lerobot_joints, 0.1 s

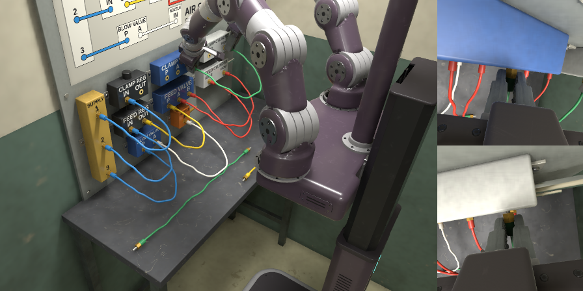R joints 20 33 2 96 18 28 -35, 553 -332 1129, 40 2 -92, 1 -100 -1, 13. L joints -25 25 31 74 42 22 -4, 553 -102 1128, 40 -46 -79, 1 -86 50, 13. Torso joints 816. Base. Camera -220 857 1693, 46 -67 -59, -81 -58 3
{"right_j1.pos": 19.7, "right_j2.pos": 33.3, "right_j3.pos": 1.6, "right_j4.pos": 95.9, "right_j5.pos": 18.2, "right_j6.pos": 28.4, "right_j7.pos": -34.7, "right_grip.pos": 14, "left_j1.pos": -24.8, "left_j2.pos": 24.7, "left_j3.pos": 30.5, "left_j4.pos": 73.5, "left_j5.pos": 42.2, "left_j6.pos": 21.6, "left_j7.pos": -3.6, "left_grip.pos": 14, "t1.pos": 816.3, "forward.pos": 0.0, "left.pos": 0.0, "turn_left.pos": 0.0}

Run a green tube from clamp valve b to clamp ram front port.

{"right_j1.pos": 19.2, "right_j2.pos": 35.2, "right_j3.pos": 1.1, "right_j4.pos": 93.2, "right_j5.pos": 18.0, "right_j6.pos": 28.5, "right_j7.pos": -33.8, "right_grip.pos": 0, "left_j1.pos": -24.2, "left_j2.pos": 27.8, "left_j3.pos": 28.7, "left_j4.pos": 71.0, "left_j5.pos": 40.6, "left_j6.pos": 22.0, "left_j7.pos": -2.1, "left_grip.pos": 0, "t1.pos": 816.3, "forward.pos": -0.2, "left.pos": 0.0, "turn_left.pos": 0.0}
